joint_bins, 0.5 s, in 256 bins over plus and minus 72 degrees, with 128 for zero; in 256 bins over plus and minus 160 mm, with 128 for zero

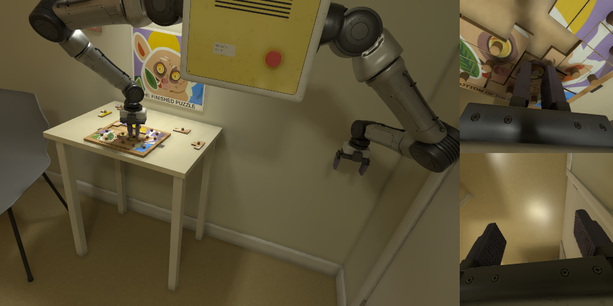R joints -11 54 -15 104 47 -77 21, 325 -442 807, 0 0 -100, 0 -100 0, 94. L joints 2 79 -59 114 47 -47 66, 227 448 800, 0 0 -100, 31 -95 0, 17. Torso joints 447. Base. Camera -719 -86 1340, 87 11 -49, 21 -97 14

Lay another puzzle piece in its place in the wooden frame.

128 128 128 128 128 128 128 255 139 117 126 141 121 105 91 61 128 128 128 128
